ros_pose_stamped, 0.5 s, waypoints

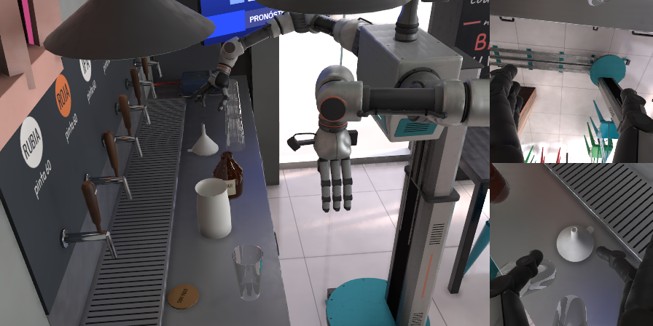R 647 -486 187, 39 51 -77, 79 -61 0, 68, tips 0 -47 145, 23 99 132, 0 39 146, -23 99 132. L 381 475 410, 0 0 -100, 0 -100 0, 126, tips 0 76 145, 23 -74 147, 0 -74 147, -23 -74 147. Base. Camera 613 1325 1008, -5 -85 -53, -100 8 -4
right_pose: {position: {x: 0.6471, y: -0.4856, z: 0.1869}, orientation: {x: -0.843, y: -0.416, z: -0.307, w: 0.149}}
right_gripper: {position: 0.0682}
right_thumb: {thumb_x: 0.0000, thumb_y: -0.0467, thumb_z: 0.1452}
right_index: {index_x: 0.0230, index_y: 0.0989, index_z: 0.1325}
right_middle: {middle_x: 0.0000, middle_y: 0.0392, middle_z: 0.1464}
right_ring: {ring_x: -0.0230, ring_y: 0.0989, ring_z: 0.1325}
left_pose: {position: {x: 0.3810, y: 0.4753, z: 0.4101}, orientation: {x: -1.000, y: 0.000, z: 0.000, w: 0.000}}
left_gripper: {position: 0.1261}
left_thumb: {thumb_x: 0.0000, thumb_y: 0.0757, thumb_z: 0.1449}
left_index: {index_x: 0.0230, index_y: -0.0741, index_z: 0.1465}
left_middle: {middle_x: 0.0000, middle_y: -0.0741, middle_z: 0.1465}
left_ring: {ring_x: -0.0230, ring_y: -0.0741, ring_z: 0.1465}
base: {forward: 0.0000, left: 0.0000, turn_left: 0.000}

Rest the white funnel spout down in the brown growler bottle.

right_pose: {position: {x: 0.6644, y: -0.4710, z: 0.1528}, orientation: {x: -0.848, y: -0.405, z: -0.308, w: 0.150}}
right_gripper: {position: 0.0576}
right_thumb: {thumb_x: 0.0000, thumb_y: -0.0398, thumb_z: 0.1452}
right_index: {index_x: 0.0230, index_y: 0.1023, index_z: 0.1285}
right_middle: {middle_x: 0.0000, middle_y: 0.0356, middle_z: 0.1463}
right_ring: {ring_x: -0.0230, ring_y: 0.1023, ring_z: 0.1285}
left_pose: {position: {x: 0.3811, y: 0.4759, z: 0.4089}, orientation: {x: -1.000, y: 0.000, z: 0.000, w: 0.000}}
